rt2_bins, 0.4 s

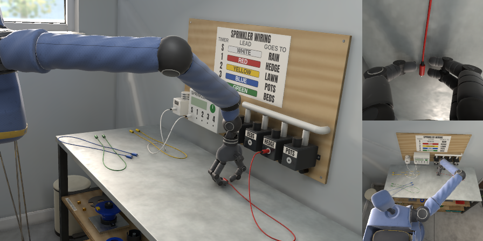R 883 -471 888, 8 8 -99, -99 13 -7, 24, tips 0 -24 159, 15 22 160, -15 22 160. Base. Camera -160 -1661 1583, 53 80 -27, 84 -54 6

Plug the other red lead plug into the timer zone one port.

0 129 128 124 128 128 128 239 128 132 128 128 123 128 128 123 128 128 128 128
